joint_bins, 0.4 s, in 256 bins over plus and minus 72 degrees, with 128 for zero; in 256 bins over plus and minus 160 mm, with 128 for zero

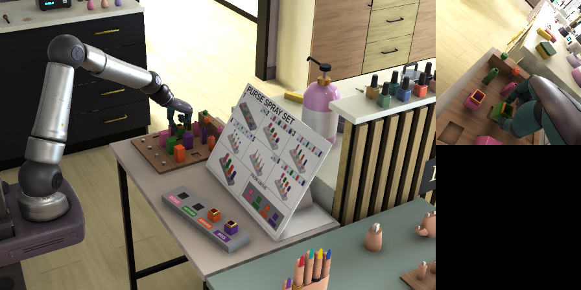R joints -43 34 -18 90 -15 24 40, 591 267 66, 0 0 -100, 100 6 0, 11, tips 15 27 124, 17 64 126, 6 44 68, -10 40 61, -21 39 55. Torso joints 557. Base. Camera -84 -1344 1033, 39 76 -51, 89 -45 1

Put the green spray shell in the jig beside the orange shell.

140 110 134 136 132 136 109 0 128 128 128 128 128 128 128 128 125 128 128 127 128 128 127 128 128 128 128
